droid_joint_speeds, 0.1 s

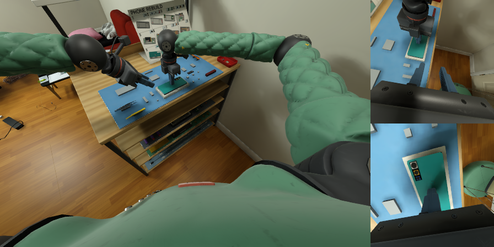R joints 83 38 -86 111 -96 91 -42, 714 -84 47, 0 0 -100, -91 -41 0, 0. L joints 108 51 -105 137 78 -42 27, 580 29 174, 27 -61 -74, -91 -41 0, 38. Torso joints 577. Base. Camera 131 -16 503, 54 -13 -83, -24 -97 0

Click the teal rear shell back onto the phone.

[-0.01, 0.00, -0.01, 0.00, -0.02, -0.01, 0.00, 1.00, 0.00, 0.00, 0.00, 0.00, 0.00, 0.00, 0.00, 0.66, 0.000, 0.000, 0.000, 0.00]
